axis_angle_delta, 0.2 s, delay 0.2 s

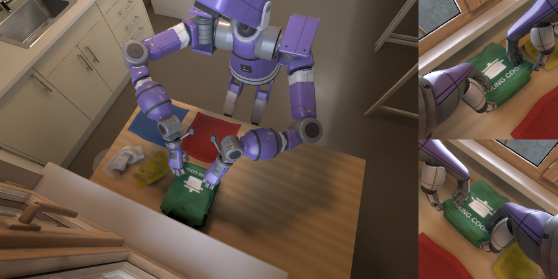R 565 -93 917, -14 13 -98, 97 24 -11, 37, tips 15 21 124, 21 73 126, 4 73 126, -12 73 121. L 565 33 918, -14 -12 -98, -96 24 11, 36, tips 15 -21 125, 21 -73 125, 4 -73 125, -13 -73 122. Base. Camera 786 194 1816, -37 -24 -90, -39 92 -8

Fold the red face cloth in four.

right position: -2.0 0.0 0.1; rotation: -0.20 0.98 -0.02 1.8; gripper: 3.7; thumb: 0.0 0.0 0.0; index: 0.0 0.0 0.0; middle: 0.0 0.0 0.0
left position: -1.9 0.0 0.0; rotation: 0.19 0.98 -0.05 1.7; gripper: 3.6; thumb: 0.0 0.0 0.0; index: 0.0 0.0 0.0; middle: 0.0 0.0 0.0; ring: 0.0 0.0 0.0
base: 0.0 0.0 0.0
